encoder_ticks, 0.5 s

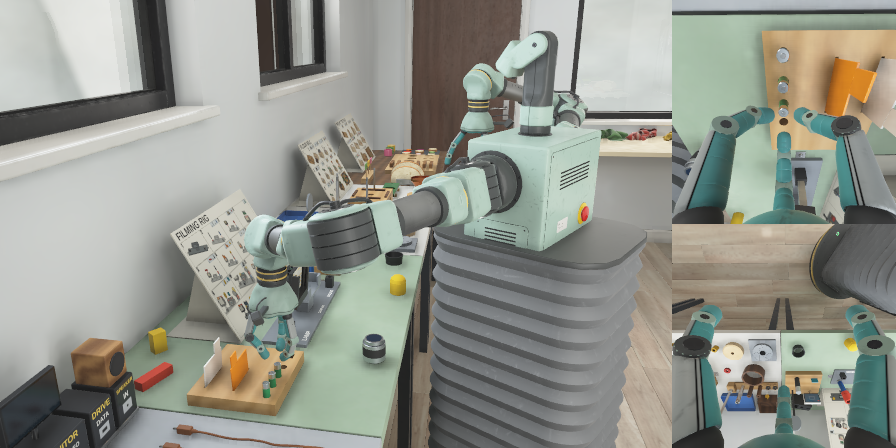R joints 114 71 -88 118 -123 138 88, 367 -369 318, 0 0 -100, 0 100 0, 142, tips 0 -82 147, 71 41 147, -71 41 147. L joints 74 95 -91 117 -123 89 57, 298 506 84, 0 0 -100, 50 86 0, 27, tips 0 22 147, 18 -10 147, -19 -11 146. Torso joints 432. Base. Camera -498 1171 670, 65 -70 -30, -73 -68 -2
3349,2856,1052,3390,645,3621,3044,142,0,-82,147,71,41,147,-71,41,147,2895,3131,1014,3383,653,3059,2693,27,0,22,147,18,-10,147,-19,-11,146,432,0,0,2048

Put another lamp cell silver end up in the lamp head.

3349,2856,1052,3390,645,3621,3044,142,0,-82,147,71,41,147,-71,41,147,2872,3117,990,3371,652,3004,2722,27,0,22,147,19,-10,147,-19,-11,146,432,0,0,2048
